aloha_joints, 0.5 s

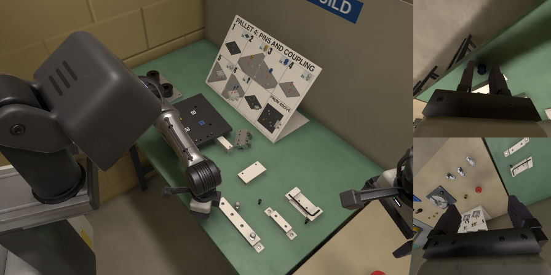R joints 107 12 -93 62 -75 99 -129, 624 -56 345, 0 0 -100, 0 100 0, 94. L joints 59 53 -83 131 65 -88 50, 357 208 30, 0 1 -100, 45 89 0, 31. Torso joints 374. Base. Camera 258 -191 847, 17 62 -77, 96 -27 0
[1.033, 0.933, -1.454, 2.281, 1.127, -1.543, 0.867, 0.33, 1.872, 0.213, -1.619, 1.081, -1.317, 1.723, -2.260, 1.00, 0.374, 0.000, 0.000, 0.000]

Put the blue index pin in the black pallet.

[1.020, 0.930, -1.462, 2.273, 1.108, -1.532, 0.866, 0.00, 1.872, 0.213, -1.619, 1.081, -1.317, 1.723, -2.260, 1.00, 0.374, 0.000, 0.000, 0.000]
